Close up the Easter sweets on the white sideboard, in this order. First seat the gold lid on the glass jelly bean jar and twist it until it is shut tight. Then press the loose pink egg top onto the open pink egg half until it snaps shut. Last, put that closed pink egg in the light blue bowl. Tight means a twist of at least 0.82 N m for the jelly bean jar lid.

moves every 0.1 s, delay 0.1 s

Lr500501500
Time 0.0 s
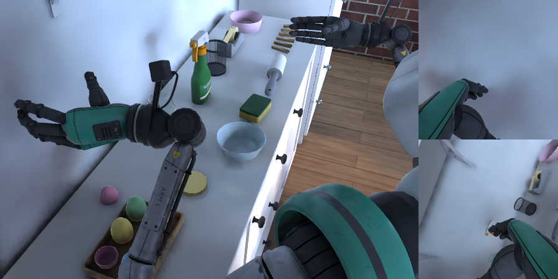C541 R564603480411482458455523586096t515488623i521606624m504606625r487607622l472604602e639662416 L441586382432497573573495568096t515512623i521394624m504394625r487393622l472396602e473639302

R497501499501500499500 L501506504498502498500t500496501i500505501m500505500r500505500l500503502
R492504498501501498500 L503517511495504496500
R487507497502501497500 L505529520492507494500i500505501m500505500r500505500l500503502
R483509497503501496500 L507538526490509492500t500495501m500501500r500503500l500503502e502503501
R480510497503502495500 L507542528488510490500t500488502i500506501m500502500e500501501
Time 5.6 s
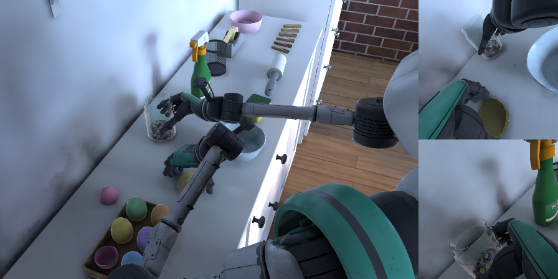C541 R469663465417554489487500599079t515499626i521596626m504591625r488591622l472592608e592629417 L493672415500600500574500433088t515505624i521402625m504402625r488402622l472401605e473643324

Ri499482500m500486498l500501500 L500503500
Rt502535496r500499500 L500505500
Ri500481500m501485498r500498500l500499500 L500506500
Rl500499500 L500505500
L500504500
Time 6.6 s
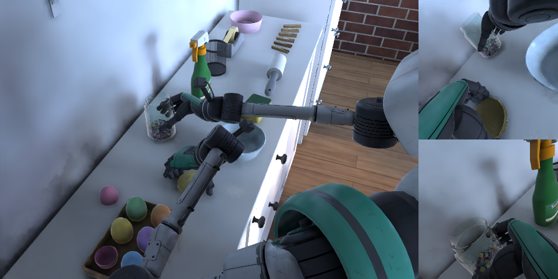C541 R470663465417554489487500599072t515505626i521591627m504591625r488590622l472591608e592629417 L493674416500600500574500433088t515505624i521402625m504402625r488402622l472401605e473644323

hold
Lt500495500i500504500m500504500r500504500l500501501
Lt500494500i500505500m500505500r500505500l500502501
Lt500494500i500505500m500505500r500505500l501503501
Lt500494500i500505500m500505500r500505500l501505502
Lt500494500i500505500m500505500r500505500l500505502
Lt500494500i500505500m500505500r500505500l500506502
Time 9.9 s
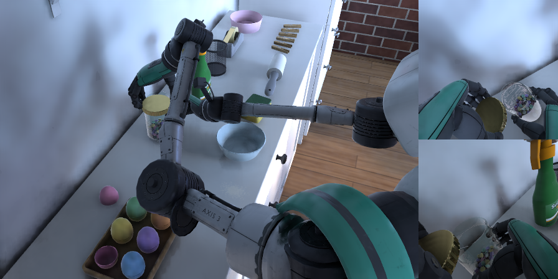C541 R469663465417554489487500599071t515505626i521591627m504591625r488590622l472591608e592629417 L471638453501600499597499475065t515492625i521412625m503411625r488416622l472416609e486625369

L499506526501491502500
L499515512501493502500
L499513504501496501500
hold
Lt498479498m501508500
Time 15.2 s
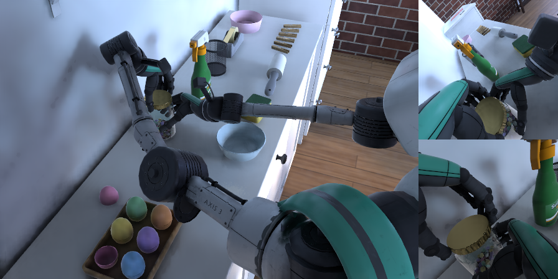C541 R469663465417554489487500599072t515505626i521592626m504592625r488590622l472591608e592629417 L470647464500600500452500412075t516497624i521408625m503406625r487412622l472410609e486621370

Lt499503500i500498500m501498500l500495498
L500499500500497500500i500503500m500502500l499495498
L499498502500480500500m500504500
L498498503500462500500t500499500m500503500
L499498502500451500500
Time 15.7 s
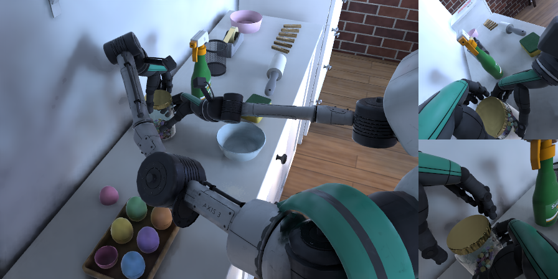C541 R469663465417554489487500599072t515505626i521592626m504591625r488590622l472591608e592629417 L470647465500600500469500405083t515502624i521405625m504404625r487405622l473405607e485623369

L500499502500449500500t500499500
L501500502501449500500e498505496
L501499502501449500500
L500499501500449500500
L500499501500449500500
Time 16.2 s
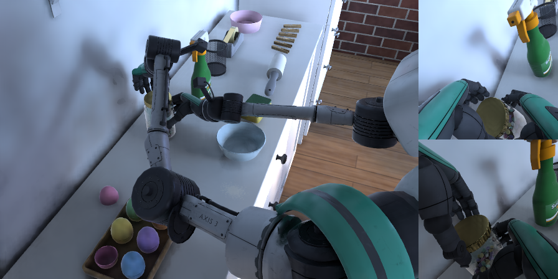C541 R469663465417554489487500599072t515505626i521592626m504592625r488590622l472591608e592629417 L469647466501600500554500416081t515501624i521405625m504405625r487405622l473406607e483629364

L499499501499449501500
L499499501499452501500t500496500i500503500m500503500r500502500l500503501
L501499500499469501500t500494500i500505500m500505500r500504500l500505502
L501499499500487500500t500494500i500505500m500505500l500506502
Lt500494500i500505500m500505500r500504500l499504500
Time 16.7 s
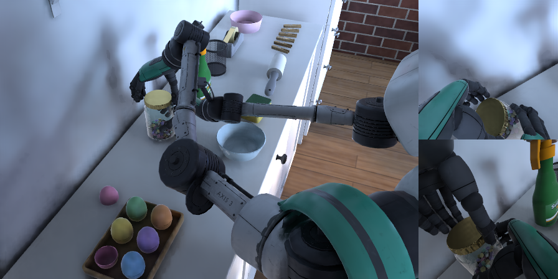C541 R469663465417554489487500599072t515505626i521592626m504591625r488590622l472591608e592629417 L469646466500600500596500473074t515497624i521409625m504408625r487407622l473410609e493624376

Lt500499500i500505500m500505500r500505500l499503500
Li500505500m500505500l499504500
Li500505500m500501500r500505500l500505500
Lt500490500i500503500m500501500r500506500l500501500
Rt502534497m500485500 Lt501473498i500511500m500505499
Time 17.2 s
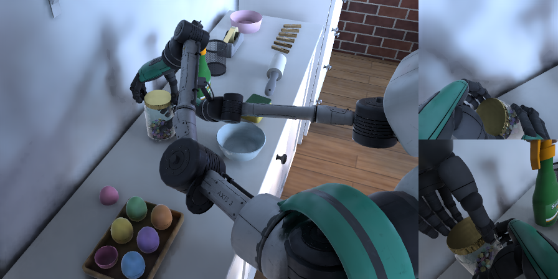C541 R469663465417554489487500599072t515505626i521592626m504591625r488590622l472591608e592629417 L469646466500600500596500473069t515497624i521414625m504413625r487414622l472418609e494624377

Lt502458493i499519499m500510499
Lt503456491i499522498m500512498
Li499525497m500515498r501506499l500501500
Ll500502500
hold
Lt502457490
L500500500500502500500
L500500500500516500500
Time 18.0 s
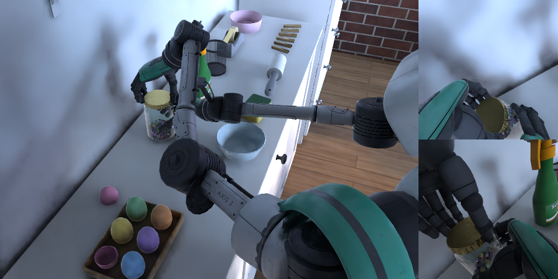C541 R469663465417554489487500599072t515505626i521592626m504591626r488590622l472591608e592629417 L469646466500600500596500473064t516493625i521414626m503413625r487419621l472418609e494624377

L501500499499531500500
L501501498500540500500e476511474
L501501498500541500500
L501501499500535500500
L501501499500526500500
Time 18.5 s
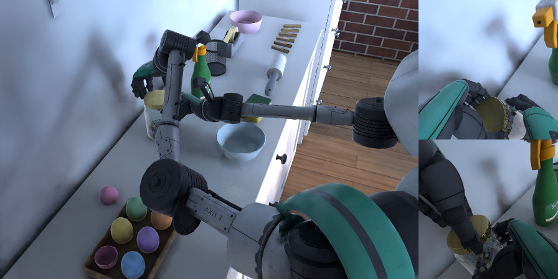C541 R469663465417554489487500599072t516505626i521592626m504591626r488590622l472591608e592629416 L470647465500600500567500426064t517492625i521414626m503413625r487419621l472418609e486628368

L501501500500518500500
L500501500500514500500
L500501499500512500500t499457490m502514498r500505500
L500501499500511499500
L501501500500511499500
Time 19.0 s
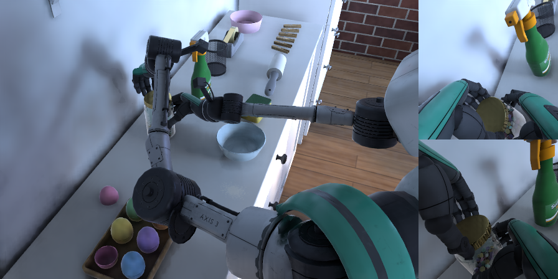C541 R469663465417554490487500599072t516505626i521592626m504591626r488590622l472591608e592629416 L470647465500600500544500410064t518492625i521414626m503413625r487420622l472418609e483629364

L501501500500511500500
Rt499534497 L501501499500511500500t496457490r501502500
L501501499500512500500
L500501499500512500500
L501501499500512500500t494458490
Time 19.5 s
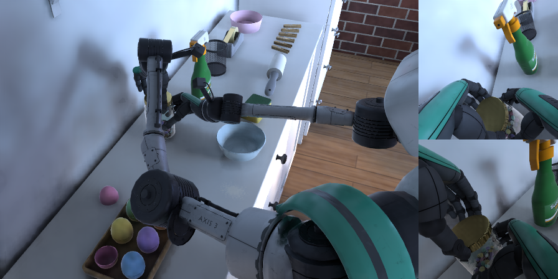C541 R469663465417554491488499599072t516505626i520591626m503591626r488590622l472591608e592629416 L470647465500600500527500404064t520492625i520413625m503413625r487420622l472418609e482629363

L501501499500510500500
L501501499500507500500t491458490i501526497m502515498
L501501499500506500500
L501502499500506500500t489458489
Rt497534497 L501502499499506500500
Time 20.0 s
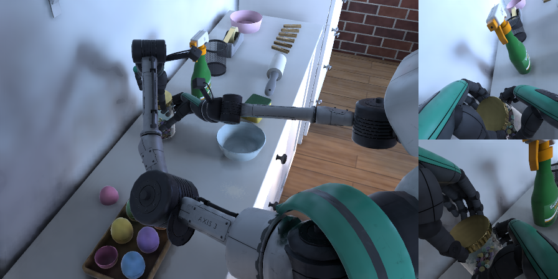C541 R469663465417554491489499599071t516505626i520591626m503591626r488590622l472591608e592629416 L470647465500600501517501401064t521491625i520413625m503413625r487420622l472418609e482629363

L501501499499506499500t488458489
L502501499500507500500
L501501499500507500500t486459489r501503500
L501501499500507500500
L501501499499507500500
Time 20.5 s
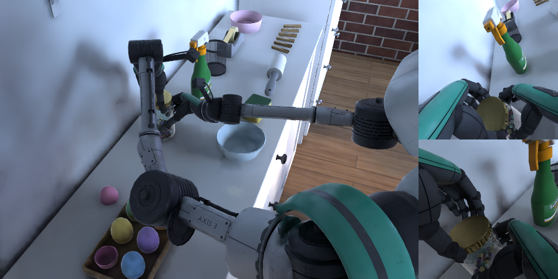C541 R469663465416554492490499599072t516505626i520591626m503591626r488590622l472591608e592629416 L470647465500600500511500401064t521491625i520413625m503413625r487420622l472418609e482629363

Rt496535496m502487499 L502501499499507500500t485458488m503515497r502503499
L502501499500507500500
R500499500500500500500 L500499500500499500500
Lt484458489r501505500
Rt495535496i501483500
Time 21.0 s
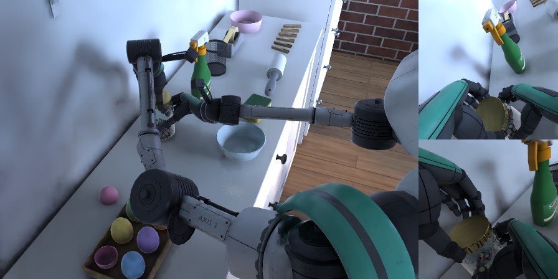C541 R469663465416554494492499600071t516505626i520591626m503591625r488590622l472591608e591629415 L469647465500600500511500401064t517492624i521413626m504412625r487419621l472418609e482628363

hold
hold
L501499499500496500500
Rt495526499i501487501m502490500 L501500499500489500500t494467493i501520498m502512498r501504499
Rt498509500i500496500m500497500 L500500499500491500500t497489499i500506500m501504500r500502500
Rt501499500i500501500m499500500r500501500 L500499499t503500500i499499500m499500500r500501500
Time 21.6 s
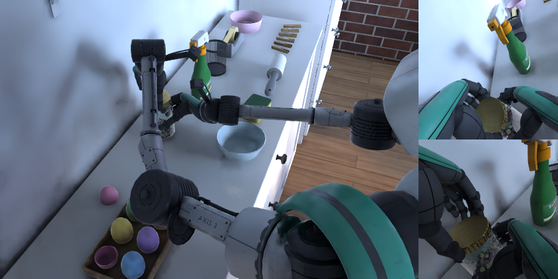C541 R469663466416555494492499600072t515504626i521591626m504591625r488590622l472591608e591629415 L470647465500600500520500402064t513492624i522413626m504412625r487418622l472418609e482629363

Rt501499500i499501500m499501500r500502500l500502500 Lt503501500i499498500m499499500r500499500l500498500
R501500499t501499500i500502500m500502500r500503500l500503499 Lt502501500i499498500m499498500r500498500l500497500
Rt501499500i500502500m500503500r500503500l500503499 Lt500501500i500497500m500497500r500497500l500497500
Rt501495500i500504501m501506500r500506500l500505498 Lt499505500i500494500m500494500r500493500l500493499
Rt500491499i500506500m501509500r500510500l500507497 Lt499512500i500489500m500490500r500487500l500488497
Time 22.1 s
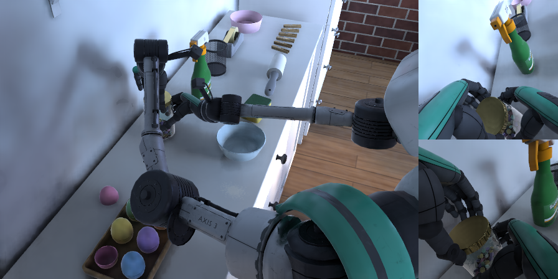C541 R469663465416554492490499600077t516501626i520594626m503593625r488592622l472594607e591629416 L470647465500600500523500403070t517495624i521410625m504409625r487416622l472415609e482629363

Rt499492498i500506499r500509500l500508496 Lt499509500i500491500r500488500l500489497
Rl500505498 Lt499504500i500497500m500497500
R502498500 L501497499i500502500m500502500
R509493501i501504499 L501487498i500503500
R518487502t500499500e525493523 L502476495t500499500
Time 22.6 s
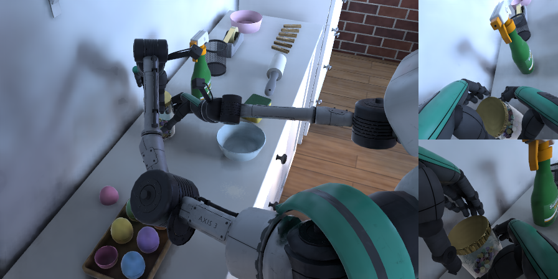C541 R469663465416554492490499599092t515493624i520598626m504602625r488602622l472602604e592629416 L470646465500600500522500403088t515504624i521401626m504401625r487403622l472403606e482629363

R528482504e535484530 L506470489
R533481504e538482529 L509472485
R532481504 L506482488
R526484503
R515490502
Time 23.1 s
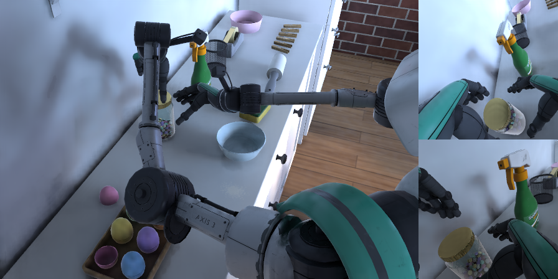C541 R482655467416554493491499600096t515492624i521603625m504602625r488602622l472602603e608624428 L472634460500600501522501403086t515503624i521403626m504403625r487403622l472403606e480626362

hold
hold
hold
hold
R501499500
hold
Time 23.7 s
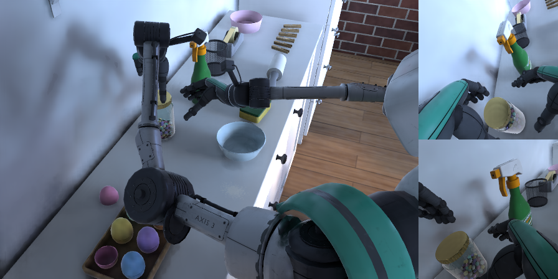C541 R486652467416554492490499599096t515492624i521603625m504602625r488602622l472602603e612622431 L472635460500600500522500403086t515503624i521403626m504403625r487403622l472403606e480626362

Le506507505
L501499500e510512509
Le512513510
hold
hold
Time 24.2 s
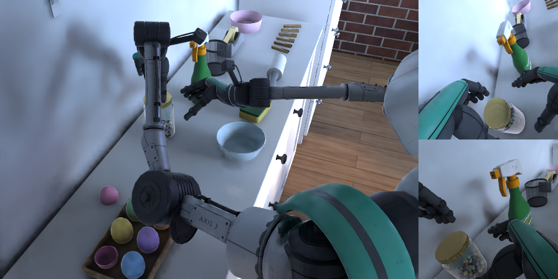C541 R486652468416554492490499599096t515492624i521603625m504602625r488602622l472602603e612623431 L472635460500600500522500403086t515503624i521403626m504403625r487403622l472403606e483629364

L500500499
hold
hold
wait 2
Lt500503500i501497500m501498500r500509500l500502501
Lt500506499i502494499m502495500r501540487l503525503
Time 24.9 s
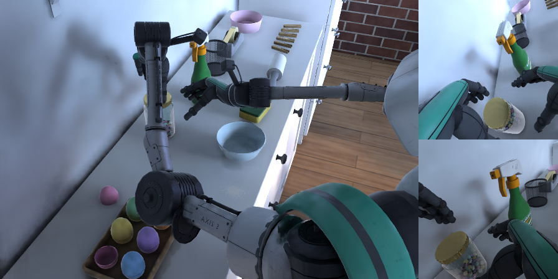C541 R486652468416554492490499599096t515492624i521603625m504602625r488602622l472602603e612622431 L472635460500600500522500403086t515503624i521403626m504403625r487403622l472403606e484630365

Lt500508499i502492499m502492500r503555463l507552489
Li502494499m502493500r503544449l507554461
Ll503531454
hold
Ll500499488
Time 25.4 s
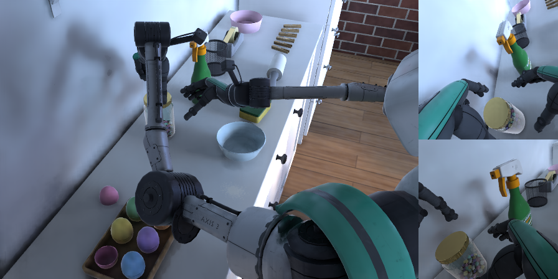C541 R486652468416554492490499599096t515492624i521603625m504602625r488602622l472602603e612622431 L472634460500600500523500403096t515512623i524394624m506394626r490460574l479463575e484630365

Lt500495501i500501500m500501499r500500495l501500494
R510497501501502499500 L496500492t500489501i500507501m500506499
R523493503503504498500 L490500480500501500500t500487501i500512501m500512500
R538488505505506497500 L484500468t500487500i500510500m500513500
R547486505506508496500 L481500460500501500500t500490500m500513501
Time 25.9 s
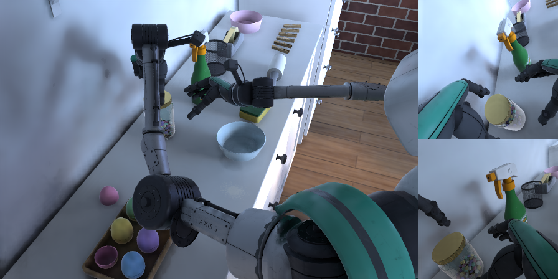C541 R490651468417556495493497600096t515492624i521603625m504602625r488602622l472602603e616622432 L470635457500600500522500402086t515502624i524402627m506400625r490460566l479461560e482631362

R552485506506509496500 L478501455500502500500t500494500i500506499m500506500
R553486507506509495500 L477503453t500496500i500503500m500505500
R554486507507509495500 L476505453499502500500i500504500m500504500
R554485507507509495500 L477508454t500498500i500499500m500501500
R554485507506510495500e539488500 L477511455499502500500t500492500i500503500m500503500r500500499l500499499
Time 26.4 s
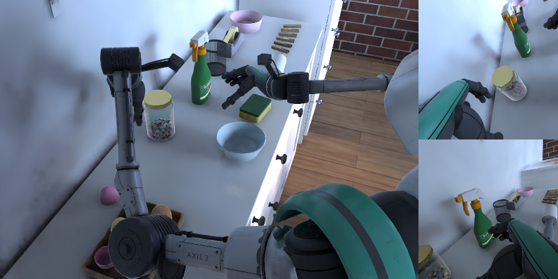C541 R516644472422561514507486599096t515492624i521603625m504602625r488602622l472602603e637619437 L459636435499600501520501402065t515492624i523412626m506413625r490460566l479461560e474637343

R553486507506510495500e538487498 L478513455t500501500i500502500m500501500r500499500l500499500e495509458
R553486507507509495500 L478515456500502499500t500502500i500503500m500501500
R553486508507509495500 L478518457499502499500l500500501
R550486507506509496500 L481525464499502500500
R545488506505508496500 L486533473
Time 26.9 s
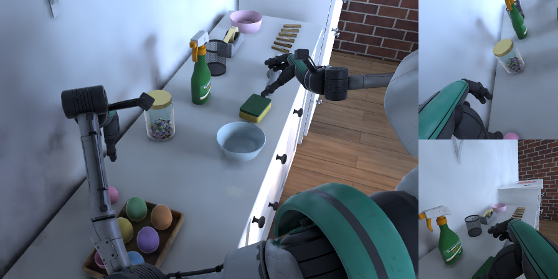C541 R543637476431564534522473594096t515492624i521603625m504602625r488602622l472602603e656614435 L447644412500600501517501401062t515491624i523414626m506415625r490459566l479460560e472641321

R531492504504506497500 L492537484499501500500r500501500
R515497503 L497534494499502500500
L499523499
L500510500500500500500
hold
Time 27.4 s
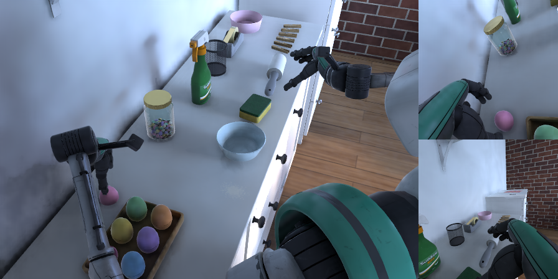C541 R557634479436564543529467590096t515492624i521603625m504602625r488602622l472602603e665612433 L443659404500600500514500401062t515492624i523415626m506415625r490460566l479461560e475646311

L501499500
L500500500t500499500m500501500
L499508501t500498500
L499517501t500492500i500503500m500504500r500499499l500500499
L499525501t500498500i500502500m500502500r500499500
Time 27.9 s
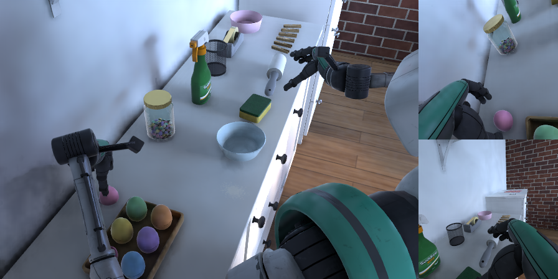C541 R557634479436564543529467590096t515492624i521603625m504602625r488602622l472602603e665612433 L443661405500600500515500401061t515491624i523415626m506415625r490460566l479461560e476647311

L499526501t500494500i500503500m500503500r500500499
L500523500t500502500i500501500m500499500r500500501
R500499500 L500517500l500500501
L500510500m500499500
hold
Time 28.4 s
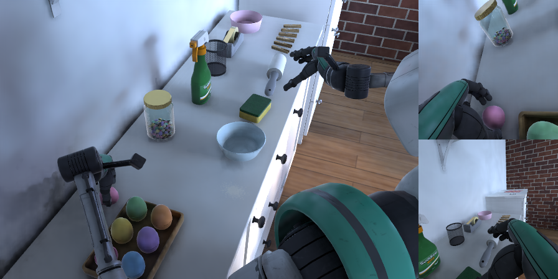C541 R557634479437564543529468590096t515492624i521603625m504602625r488602622l472602603e665612433 L443672405500600500515500401055t515488624i523417626m506417625r490460566l478461559e478651310

hold
Lt500499500i500501500m500501500
Lt500495500i500505500m500505500
hold
Lt500495500i500505500m500505500
Lt500496500i500505500m500505500
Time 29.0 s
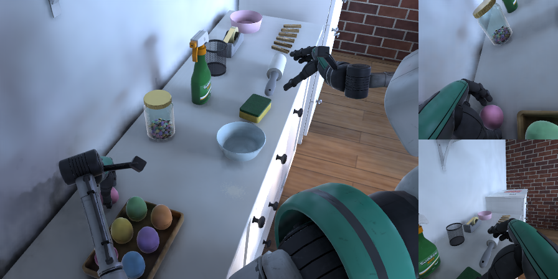C541 R557633479436564543529467590096t515492624i521603625m504602625r488602622l472602603e665612433 L443673405500600500515500401049t515485624i523421626m506421625r490460567l478461560e479651310

Lt500496500i500506500m500505500
Lt500496500i500506500m500505500
Lt500496500i500506500m500505500
Lt500496500i500506500m500505500
Lt500501500i500506500m500502500
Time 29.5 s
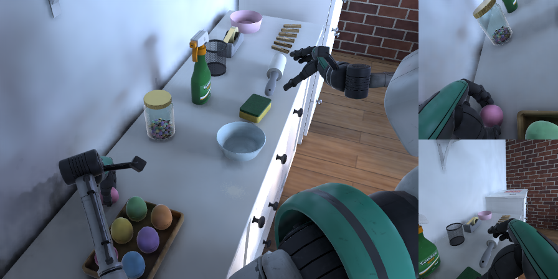C541 R557634479436564543529468590096t515492624i521603625m504602625r488602622l472602603e665612433 L443673405500600500515500401037t515480625i523429626m506428625r490460567l478461560e479651310

Lt500497499i500502499r500500499
Lt501488497i500504498m500504498r500500498l501500498
Lt502478495i499507498m500508497r500500497
Lt502477494i499510497m500510496r500500497l501500497
Lt501479495m500511496r500500497l501500497
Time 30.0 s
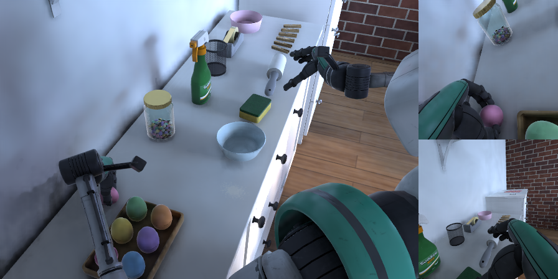C541 R557634479436564543529468590096t515492624i521603625m504602625r488602622l472602603e665612433 L443673405500600500515500401033t515479624i524431625m506429625r490460565l479461559e479651310

Li498512497r500500497
Lt501479495i498511498r500500497l501500498
Lm499511497r500500497l500500498
hold
Lr500500497l500500498
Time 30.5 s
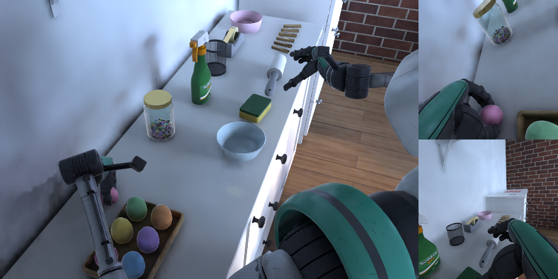C541 R557634479436564543529468590096t515492624i521603625m504602625r488602622l472602603e665612433 L443673405500600500515500401032t515478624i524432626m506430625r490460561l479461555e479651310

L500490499500498500500
L500475498500494500500r500499498l500499498
L502462490500490500500
L504457479500486500500
L506464464500485500500r499499499l500499499e504499480
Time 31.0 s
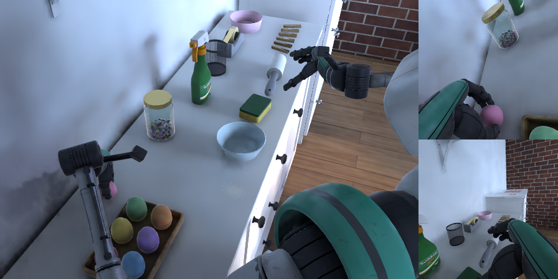C541 R557634479437564543529468590096t515492624i521603625m504602625r488602622l472602603e665612433 L443665404500600500522500402032t515478624i523432626m506430625r491459558l479460552e477649309

L507476453500485500500e513510474
L508488445500486499500
L508493443499486499500r500499499l500499499
L507495445499487499500
L507496449499489500500
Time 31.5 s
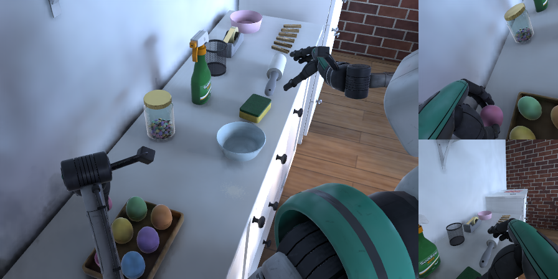C541 R557634479436564543529468590096t515492624i521603625m504602625r488602622l472602603e665612433 L446653380500600501546501411032t515478624i523432626m506430625r490458557l478459551e485654297

L506497457498491500500
L504497465498492499500
L502498478499495499500
L501500490
hold
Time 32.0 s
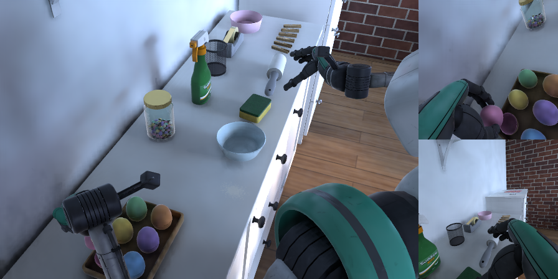C541 R557633479436564543529468590096t515492624i521603625m504602625r488602622l472602603e665612433 L449652360500600501560501420032t515478624i523432626m506430625r490458556l478458551e495661290

L500500500499500500500
hold
L503506501
L506516502
L507523503
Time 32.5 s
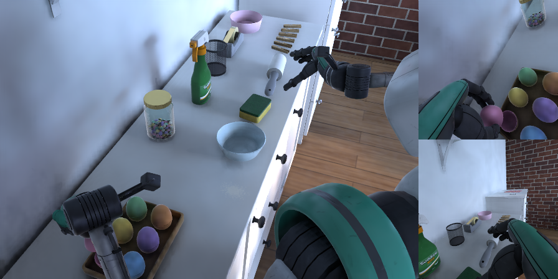C541 R557633479436564543529467590096t515492624i521603625m504602625r488602622l472602603e665612433 L449652360500600500560500420032t515478624i523432626m506430625r490458556l478458551e496661290

L504524502
L502520501
L500516499
L501509500
hold
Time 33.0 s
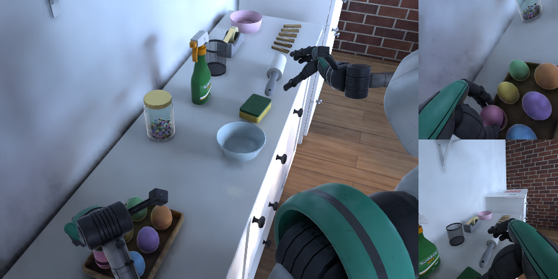C541 R557634479436564543529468590096t515492624i521603625m504602625r488602622l472602603e665612433 L451663361500600500560500420032t515478624i523432626m506430625r490458556l478458551e503665287

L500500500
hold
hold
L500501500
L500504500
L500506500
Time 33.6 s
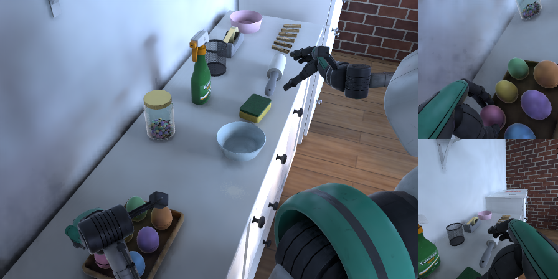C541 R557633479436564543529467590096t515492624i521603625m504602625r488602622l472602603e665612433 L451664361500600500560500420032t515478624i523432626m506430625r490458556l478458551e504666287

L500506500
L500507500
L500509499
L500511499
L499501500500500500500
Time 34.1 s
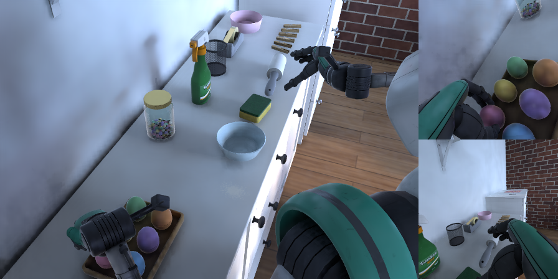C541 R557633478436564543529468590096t515492624i521603625m504602625r488602622l472602603e665612433 L451665361499600501560501420032t515478624i523432626m506430625r490458556l478458551e505666287

L499500500
L499502500500500499500
hold
hold
hold
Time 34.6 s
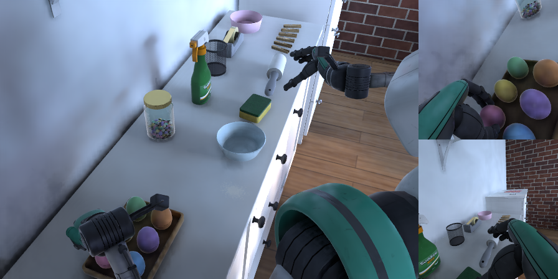C541 R557633479436564543529468590096t515492624i521603625m504602625r488602622l472602603e665612433 L451665361499600501560501420032t515478624i523432626m506430625r490458556l478458551e505666287

L500487499
L500471499
L501455500502504503500
L502448500505509507500
L505448504507513509500
